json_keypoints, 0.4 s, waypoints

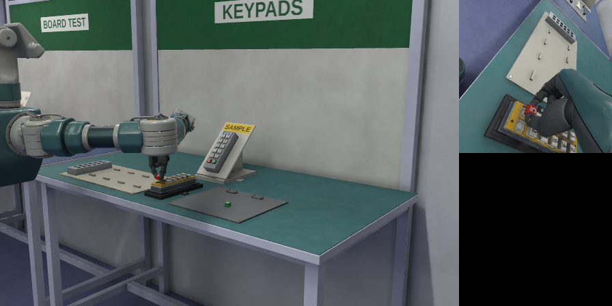R 470 -184 890, 0 1 -100, 3 100 1, 5, tips 15 32 124, 16 59 125, 7 45 63, -10 43 56, -22 42 51. Base. Camera -648 -1428 1300, 76 63 -20, 64 -77 0
{"arm": {"points": [470.1, -184.9, 1010.2, 469.8, -196.5, 890.1, 470.6, -171.6, 890.3], "thumb": [15.0, 32.3, 124.2], "index": [15.9, 59.3, 125.4], "middle": [6.5, 45.2, 63.2], "ring": [-10.1, 42.8, 56.0], "little": [-21.9, 41.8, 51.0]}, "base": [0.0, 0.0, 0.000]}

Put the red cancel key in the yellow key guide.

{"arm": {"points": [471.1, -184.9, 999.1, 470.0, -194.5, 879.0, 470.4, -174.5, 879.1], "thumb": [17.0, 43.3, 121.2], "index": [17.5, 48.7, 121.7], "ring": [-10.2, 43.0, 55.9], "little": [-21.3, 41.4, 51.4]}}
